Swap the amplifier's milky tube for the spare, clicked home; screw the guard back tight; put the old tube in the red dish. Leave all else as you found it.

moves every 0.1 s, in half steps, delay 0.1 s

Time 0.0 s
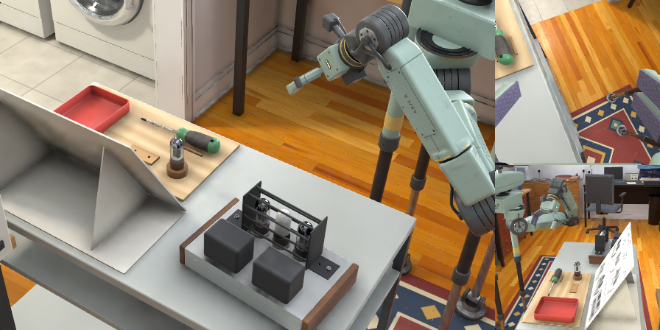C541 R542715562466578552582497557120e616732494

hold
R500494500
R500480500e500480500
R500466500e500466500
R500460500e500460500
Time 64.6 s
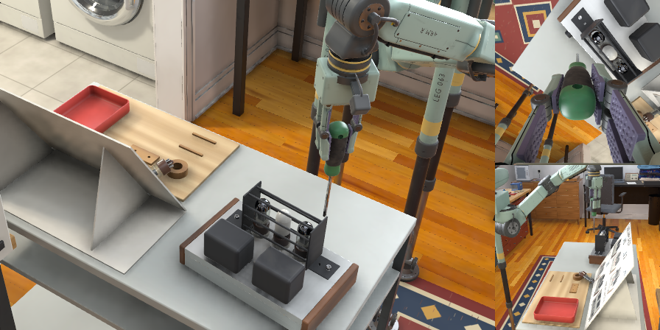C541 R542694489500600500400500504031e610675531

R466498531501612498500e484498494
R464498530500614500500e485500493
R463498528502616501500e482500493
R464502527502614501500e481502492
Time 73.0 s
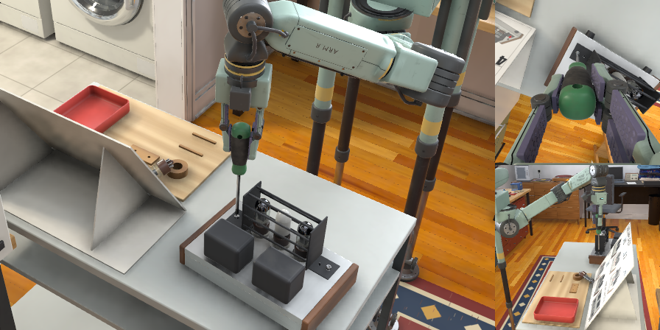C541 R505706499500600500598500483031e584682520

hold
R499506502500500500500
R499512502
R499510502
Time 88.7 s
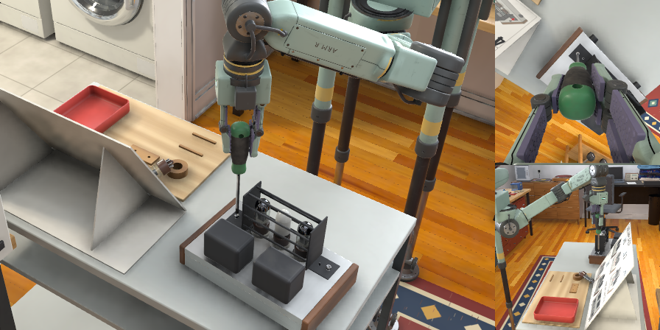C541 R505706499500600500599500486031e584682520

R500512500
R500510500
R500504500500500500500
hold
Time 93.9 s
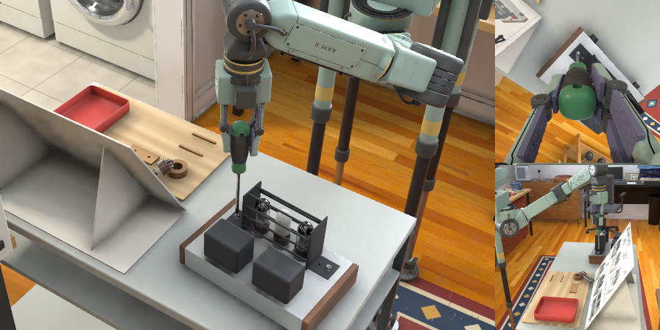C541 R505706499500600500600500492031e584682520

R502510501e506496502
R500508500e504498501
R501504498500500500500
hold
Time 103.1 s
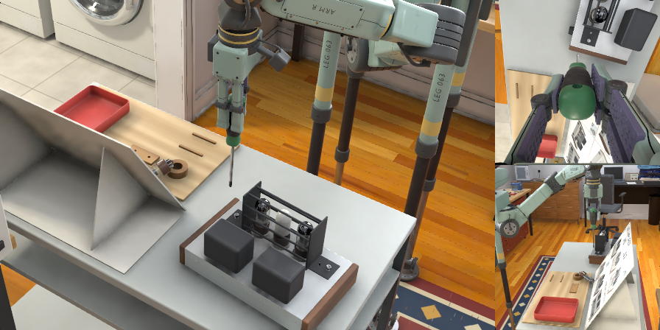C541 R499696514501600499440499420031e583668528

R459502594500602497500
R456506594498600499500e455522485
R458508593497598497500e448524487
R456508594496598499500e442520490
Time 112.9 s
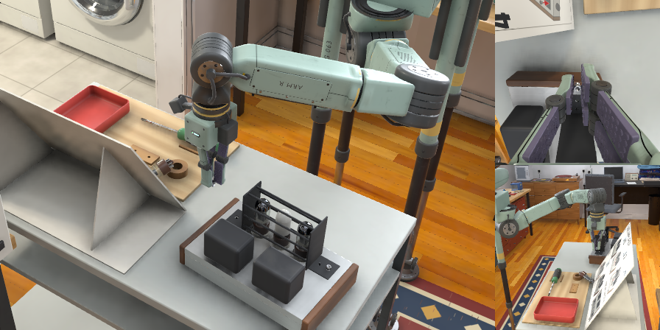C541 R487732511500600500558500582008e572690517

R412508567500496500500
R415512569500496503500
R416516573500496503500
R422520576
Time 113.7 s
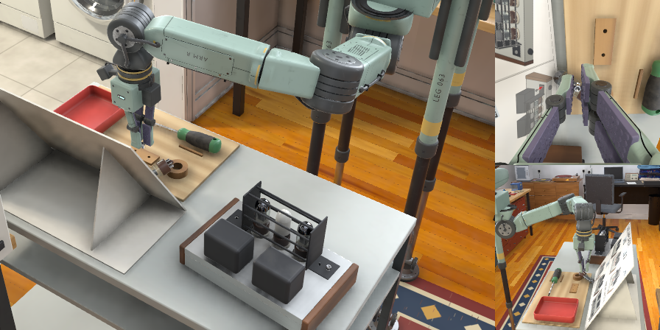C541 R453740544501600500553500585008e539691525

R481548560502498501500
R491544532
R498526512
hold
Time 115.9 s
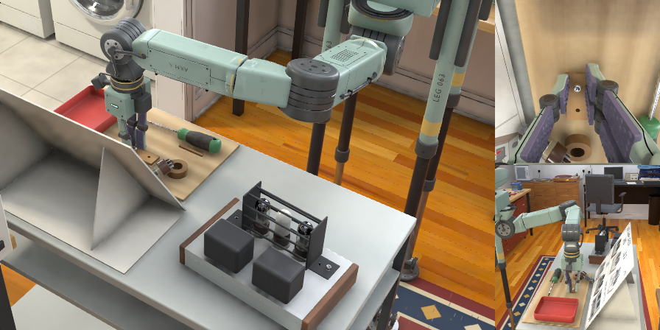C541 R449753556500600500551500586018e535696526

R514432480500484500500
R526418464500470500500
R540422447500458500500
R554432433500446500520
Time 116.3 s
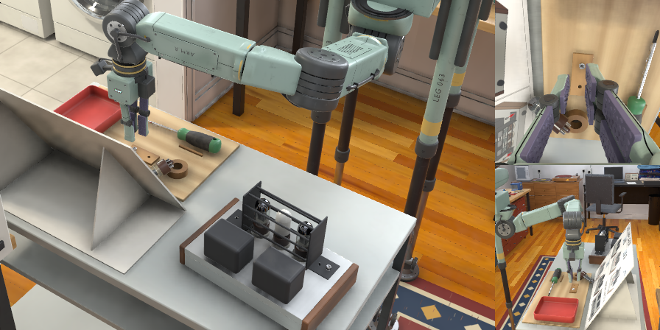C541 R455737549499600500533500594018e542687526

R564446425500438500500
R566456422501436498500
R566464422501436498500
R570468421500432500500
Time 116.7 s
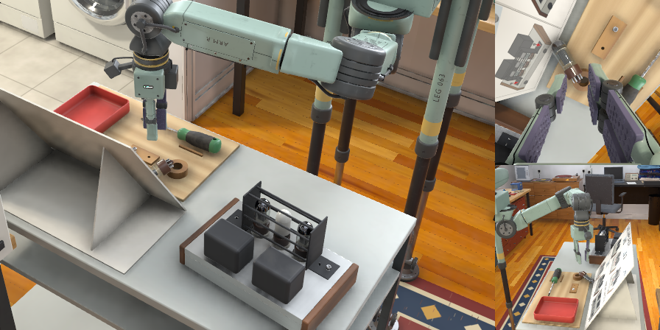C541 R469727532499600500486500599037e558680523

R573474420498432499500e569498488
R572478422500434497500e561514484
R572482419501432498500e562504492
R574482419500432500500
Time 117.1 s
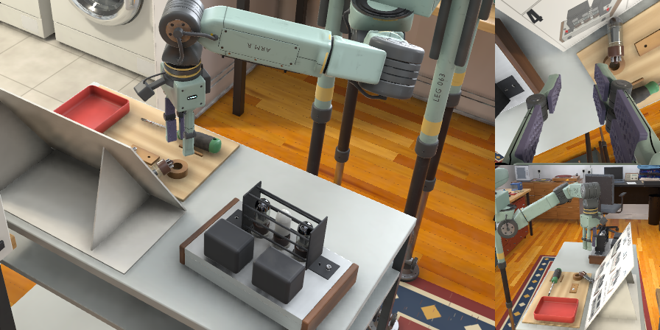C541 R483722517500600500444500583038e573680521

R575482422500432500500
R576484420498430499500
R575488422500432497500
R576490420500432500500
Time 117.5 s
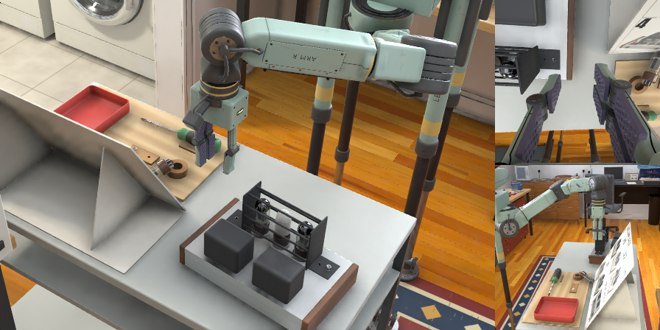C541 R501718498500600500408500539038e586677523

R579492420500430500500
R580494421500430500500e538516498
R578496424498432499500e534522495
R581502424498432499500
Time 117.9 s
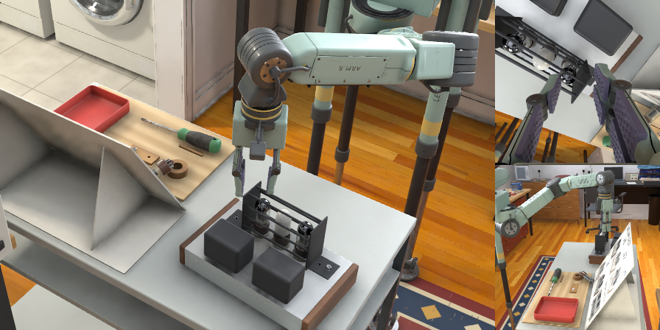C541 R516717483499600500400499494038e595679523

R584504427498430499500
R584512432500432500500
R584526445500436500500
R581542461500442500500
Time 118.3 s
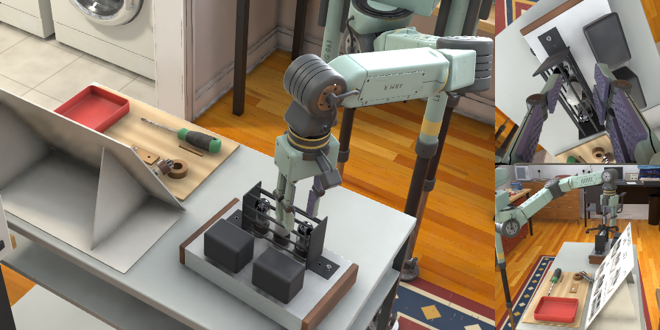C541 R534719467499600500417500445038e602680525

R560560488498454499500
R542574512498466499500
R520568520500480500500
R507550514500488500500
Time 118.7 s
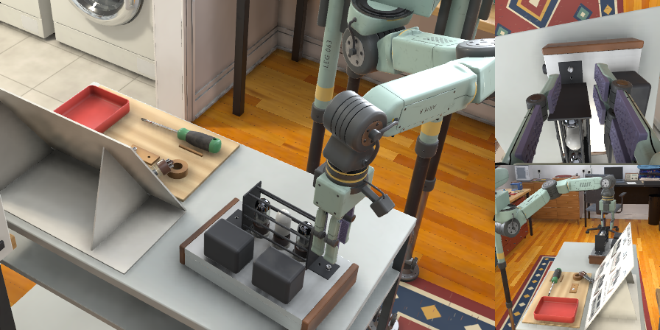C541 R546732466500600500438500422038e613683527

R499526507
R499508504
hold
hold
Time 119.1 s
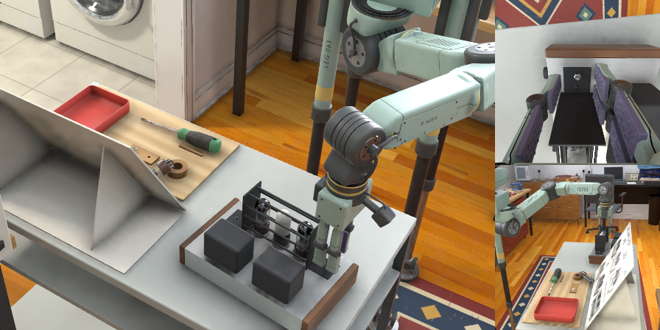C541 R546737468500600499440499420038e614684528

R500516497500500500478
R500532497
R501538498
R500532500
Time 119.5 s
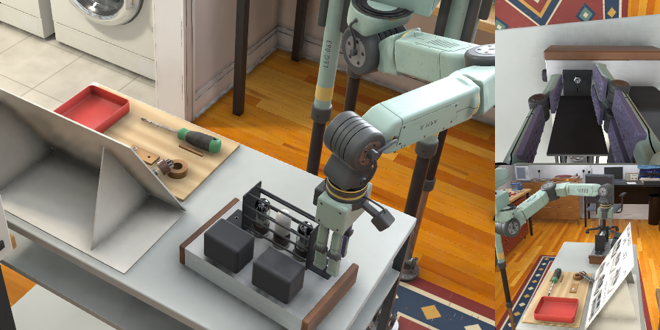C541 R546742467500600500440500420028e615687527

R500518500
R500506500
hold
R500500500500500500490
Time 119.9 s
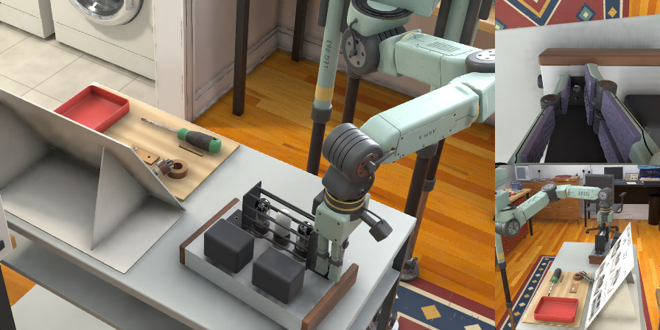C541 R546745467500600500440500420016e615688527

hold
hold
hold
hold
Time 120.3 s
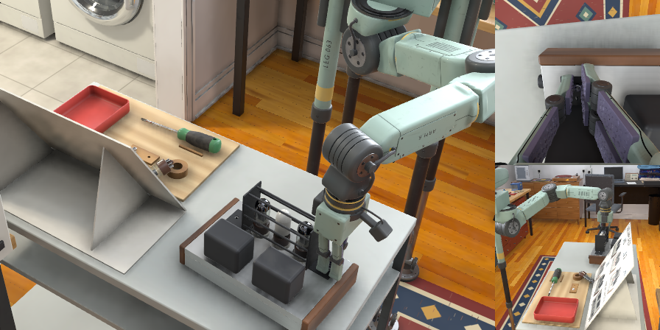C541 R546745467500600500440500420008e615688527

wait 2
R500498500
R500496500
R500496500
hold
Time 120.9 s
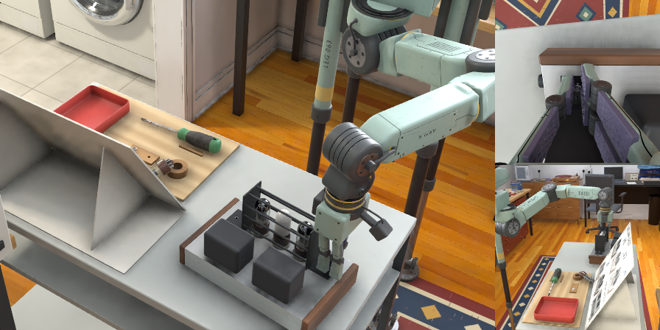C541 R546744467500600500440500420008e615687527

hold
R500482500
R503462503
R521448513500504500500
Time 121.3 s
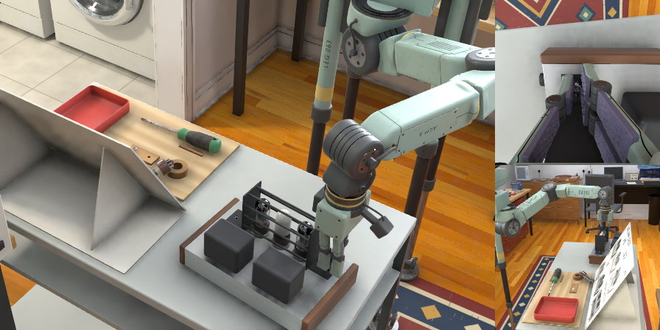C541 R546740468500600499440499420008e615685527

R538446527501506498500
R537456550503508500500e545492530
R521468571502510501500e552512526
R490480583500512500500e534506519
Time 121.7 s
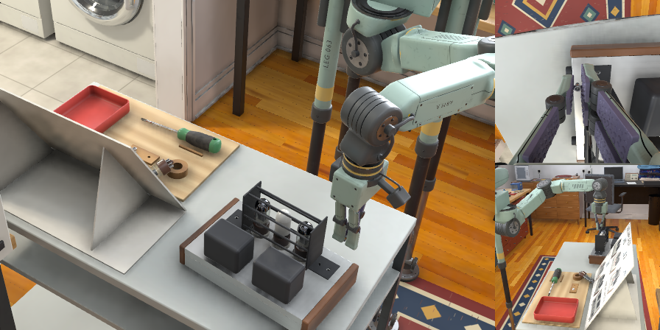C541 R553731478499600500436499423008e623683533

R459484588501512498500e507490511
R433488588501512498500
R425492578503512500500
R418492575503514500500e460502473
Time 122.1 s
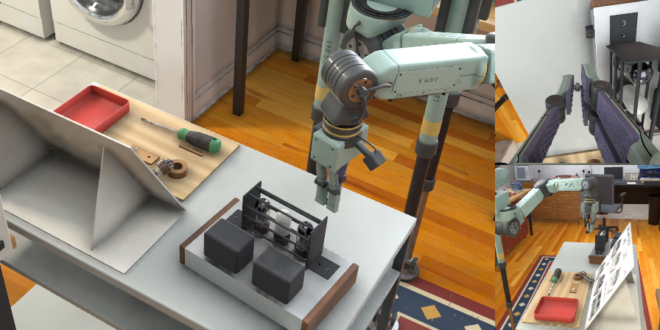C541 R539728498500600500428500430008e622680534

R415494572502514501500e452518461
R414494566502512501500e445506466
R413494565502512501500e437488475
R412494567500514500500e429482479
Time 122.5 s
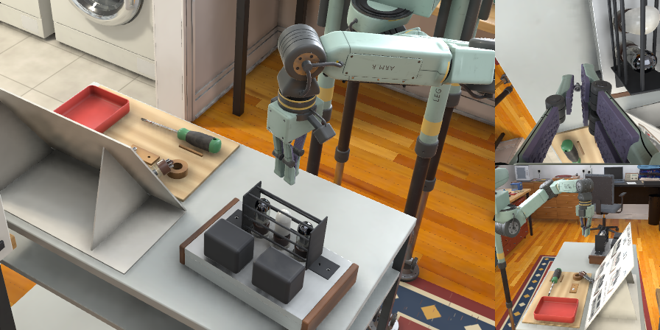C541 R520726512500600500422500438008e610681528

R411496564500514500500e423502471
R411498561502512501500e414518466
R412498559502512501500e413510476
R410498560502512501500e411494487
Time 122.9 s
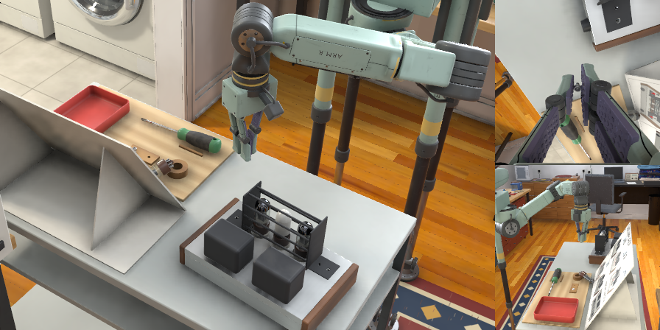C541 R504726524500600500417500444008e592681522

R408498561500512500500e407488495
R408502558500514500500
R407504557500514503500
R406508554500512503500
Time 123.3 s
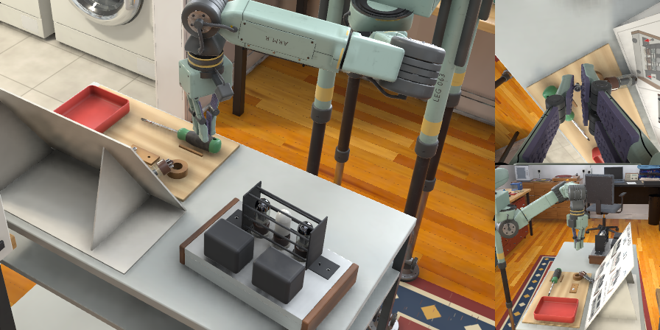C541 R481726538500600500411500454008e571679522

R409516551499512502500
R410534547499512502500
R418552538500510503500
R441572523502508501500e443542499
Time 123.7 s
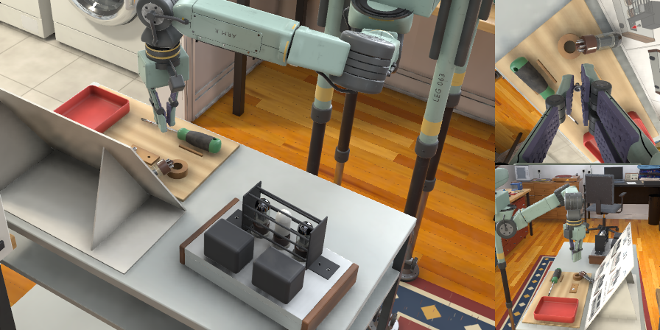C541 R463735547500600500408500461008e551681524

R463586513e462548492
R483576504499502502500
R494554500
R500530500
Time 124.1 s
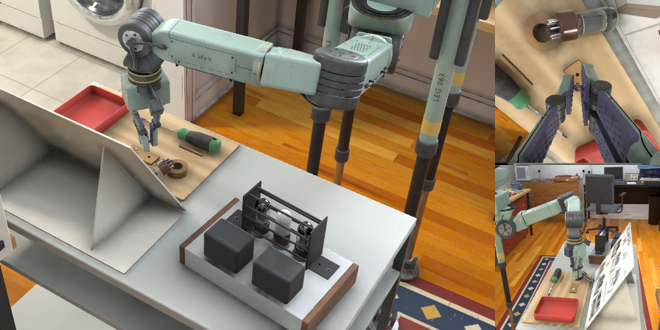C541 R459749549501600500407500463008e546689523

hold
R501500498
hold
hold
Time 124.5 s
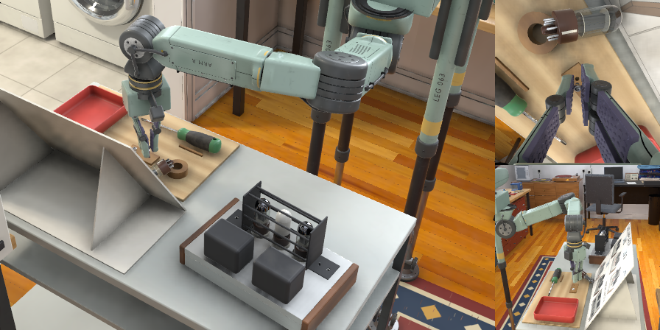C541 R459749548500600500407500463008e546690523

hold
R500508500
R500516500
R500520500
R500516500502500501500
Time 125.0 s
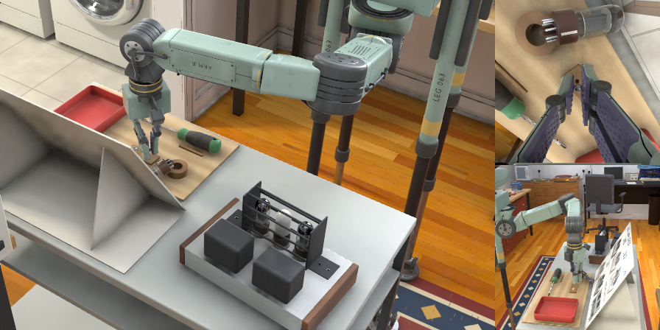C541 R459752548500600500407500463008e546691522

R500514500
R500512500
hold
R500502500
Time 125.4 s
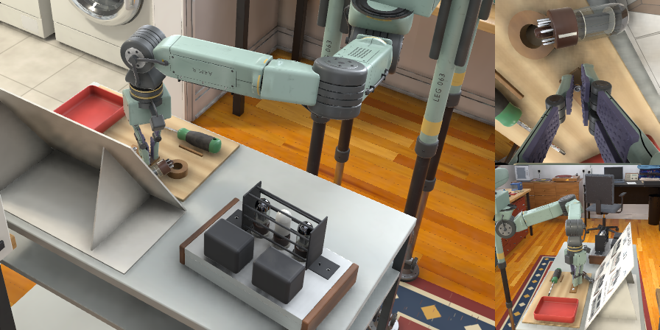C541 R459754548500600500407500463008e546692522

hold
hold
R500502500
R500504500500500500510
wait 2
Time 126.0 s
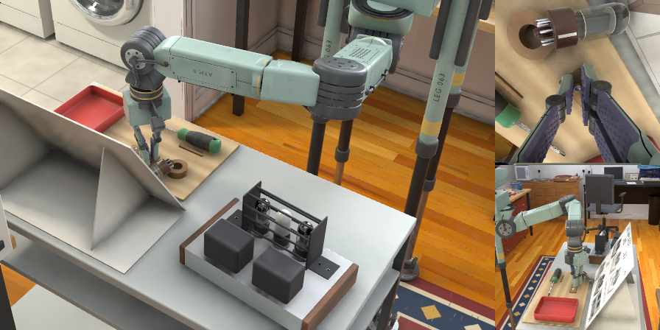C541 R459755548500600500407500463009e546692522

hold
R502496501
R502480501
R501458498500502500500
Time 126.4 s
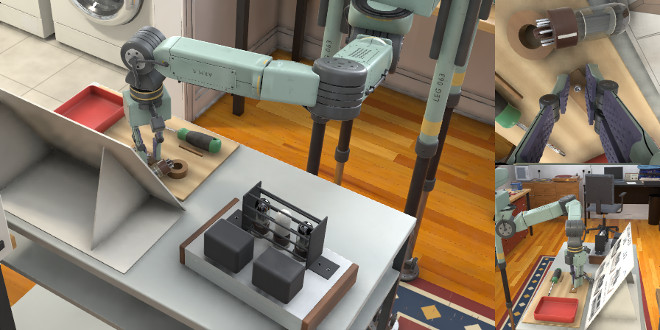C541 R460754548500600500407500463018e546691522

R504432495498506499500
R509412489498512499500
R520404480496524499500
R533410468494538498540
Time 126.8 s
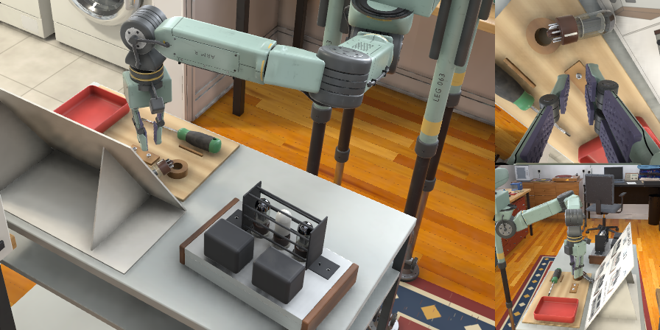C541 R461738547500600499405500469018e549684524

R546428452491552498540
R559444440488566498540e560494485
R566460435487572500540
R568468429487576502500
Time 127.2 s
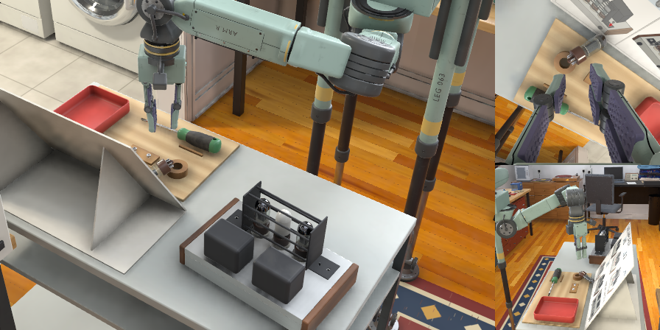C541 R474723534498600491402499518040e561681522

R571474426486580504500
R571478429488578505500
R572484428489580507500
R571488426491580508500
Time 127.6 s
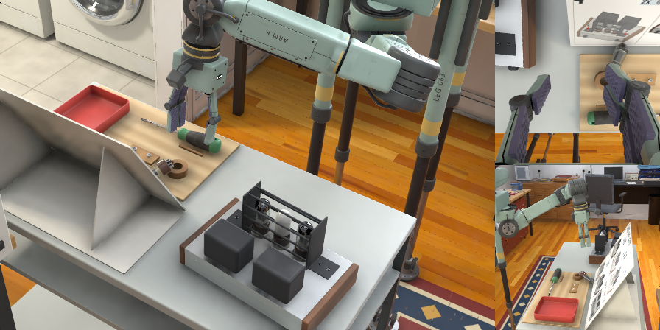C541 R487718521488598487423499564064e583688518

R571492426491580511500e598544499
R571494429492580512500e593544505
R573496430495580512500e575556504
R571498429498580512500e563542509
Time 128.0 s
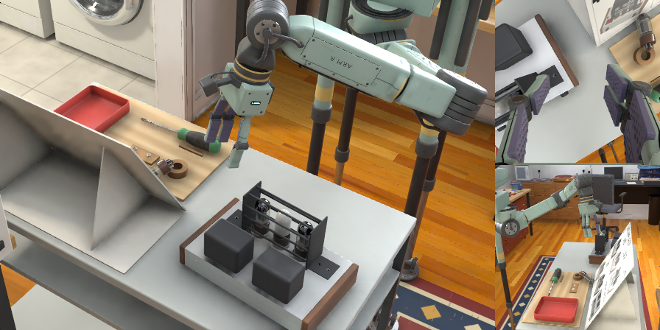C541 R503716505472596493474500597064e602699518

R570500431500580513500e551524512
R570498431500580513500e533508510
R563500438501572511500e516486509
R557502446502562510500e508472509
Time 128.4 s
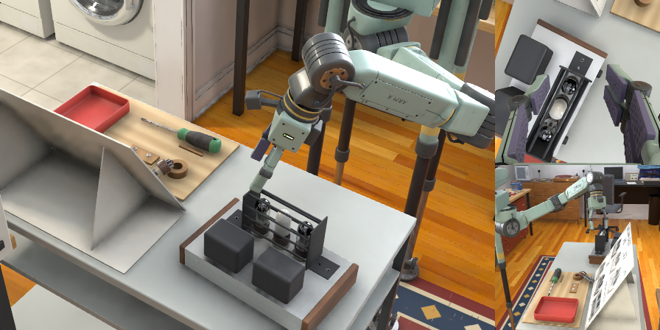C541 R520716488464592515538499593064e610701520

R541500461502546507500e499470507
R528500474502530504500e495476503
R513502488502516501500e496486502
hold
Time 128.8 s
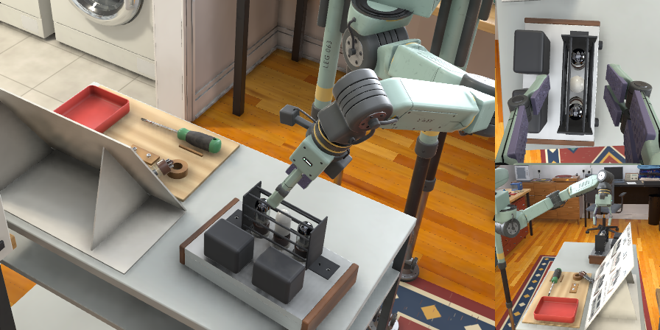C541 R526716482466590526560500580064e610697521

R500500500498500499500
hold
R500504500
R497524500
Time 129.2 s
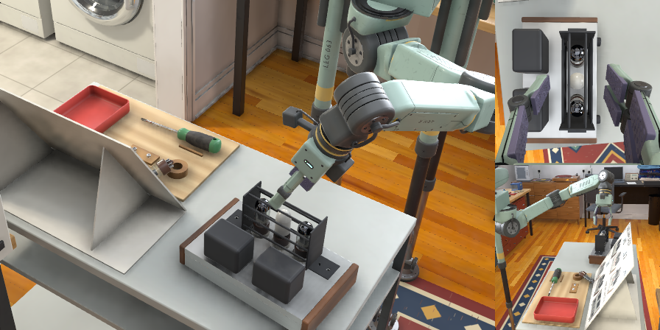C541 R526716482466591525560500580064e610696521

R497546500
R500568500
R500582500
R500574500
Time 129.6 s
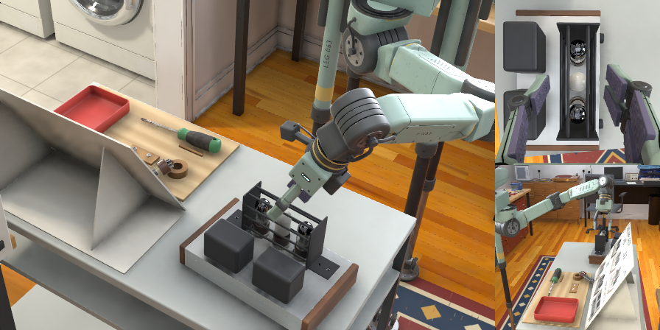C541 R526728482466591525560500580064e613704521

R500554500
R500528500
R500508500
hold
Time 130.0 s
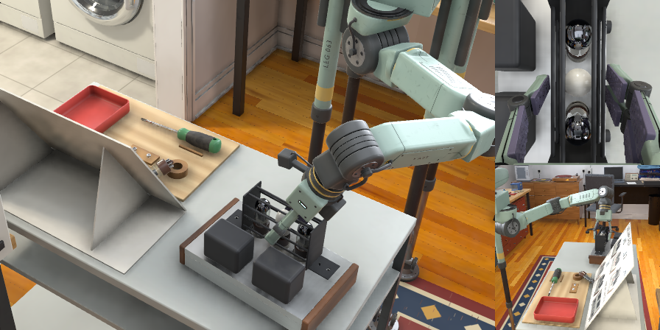C541 R526737482466591525560500580064e614708521

R500500500500500500477
hold
hold
hold
hold
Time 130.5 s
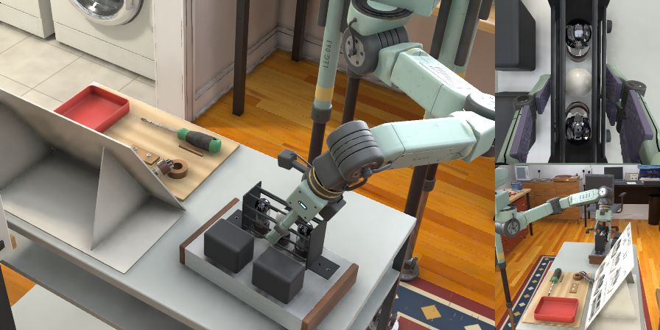C541 R526737482466591525560500580049e614708521

hold
hold
hold
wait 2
R500494500
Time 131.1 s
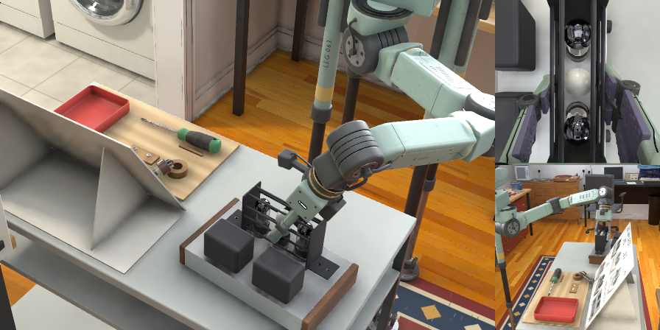C541 R526737482466591525560500580049e614708521

R500488500
R500474500
R500462500
R500440500
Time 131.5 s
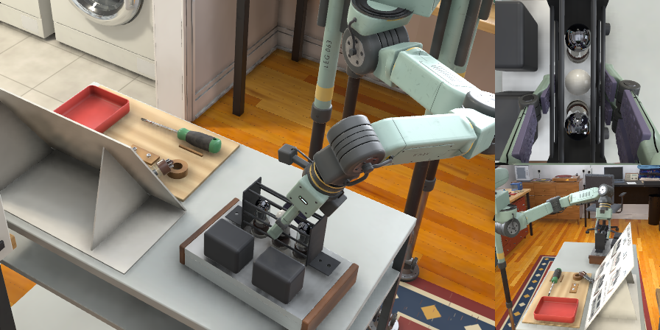C541 R526731482466591525560500580049e613705521

R498422499
R492428491
R483448477
R465474455
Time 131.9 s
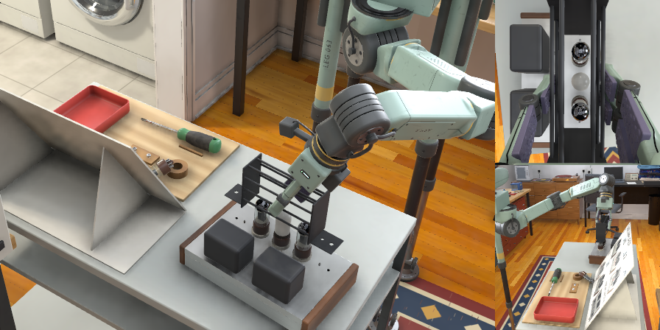C541 R524718480466591525560500580049e607698520

R452492436
R453510438
R462520449
R479526472
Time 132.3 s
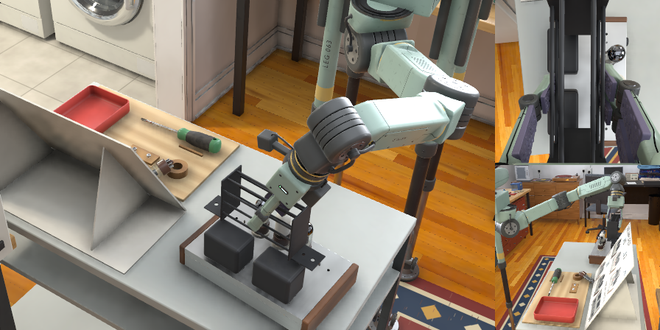C541 R514720467466590526560499580049e590696516

R493528489
R500518497
hold
hold
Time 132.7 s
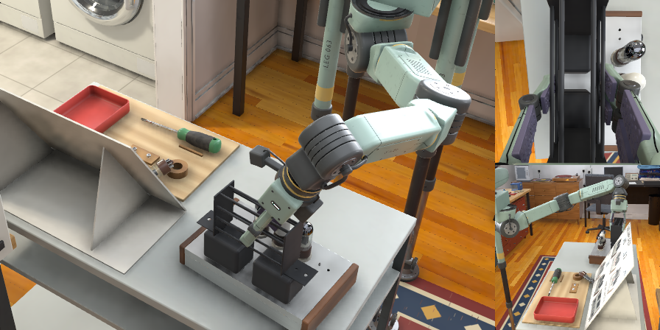C541 R514723466466591525560500580049e590698515

R500502500500500500515
hold
hold
hold
hold
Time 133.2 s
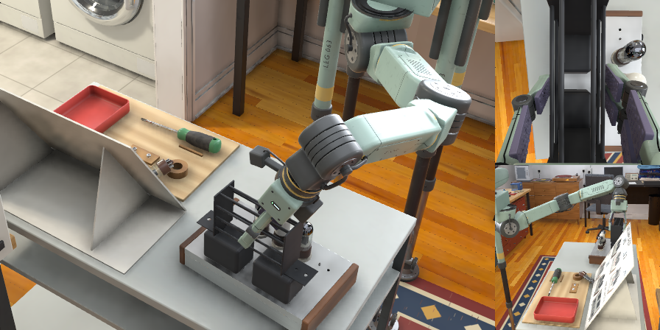C541 R514723466466591525560500580064e590698515

hold
R500496500
R500478500
R500454500
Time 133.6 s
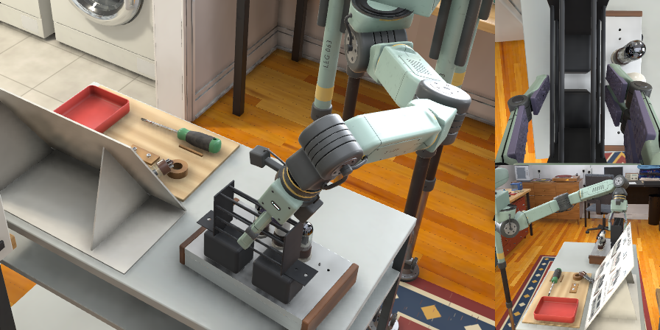C541 R514720466466591525560500580064e589697516

R499432502
R500424503
R508430512
R519446527500500500482
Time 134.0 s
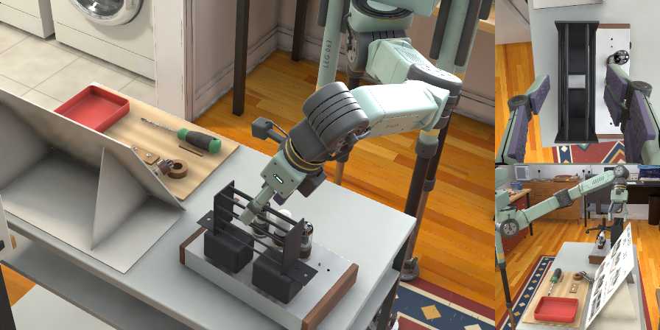C541 R515705468466591525560500580064e584689517

R534472550
R545504567
R542542562e600528515
R533568547
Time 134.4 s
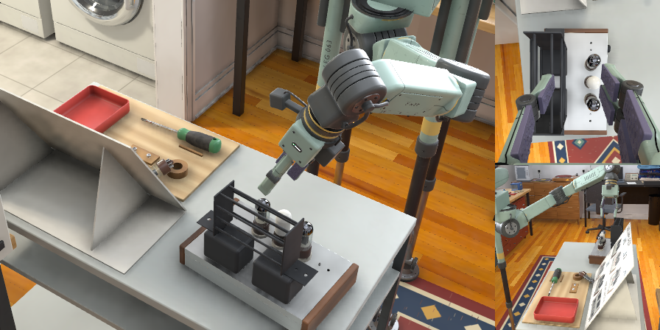C541 R523706479466591524559501580046e602691520

R518570528
R507554511
R500530503
R502510501
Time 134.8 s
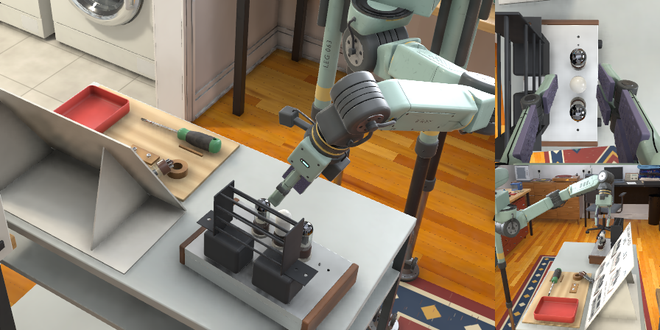C541 R525718483466591525560500580046e610697521

hold
hold
R500520500
R500542500
